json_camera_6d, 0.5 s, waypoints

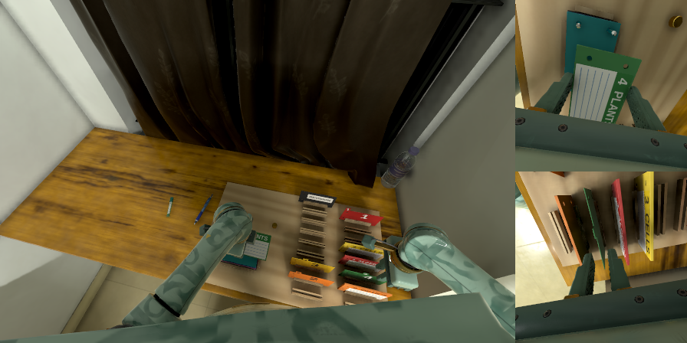R 338 275 623, 0 60 80, 22 -78 59, 20. L -44 214 701, 6 47 88, 25 -86 44, 75. Base. Camera 1540, 0 -60 -80
{"right": {"position": [0.338, 0.275, 0.623], "rotation": [-0.976, -0.176, 0.131, 0.219, -0.778, 0.588], "gripper": 0.020}, "left": {"position": [-0.044, 0.214, 0.701], "rotation": [-0.967, -0.192, 0.169, 0.249, -0.862, 0.441], "gripper": 0.075}, "base": [0.000, 0.000, 0.000]}

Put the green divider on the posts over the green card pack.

{"right": {"position": [0.339, 0.276, 0.623], "rotation": [-0.975, -0.176, 0.133, 0.221, -0.777, 0.590], "gripper": 0.020}, "left": {"position": [-0.059, 0.228, 0.707], "rotation": [-0.975, -0.176, 0.139, 0.224, -0.782, 0.581], "gripper": 0.072}, "base": [0.000, 0.000, 0.000]}
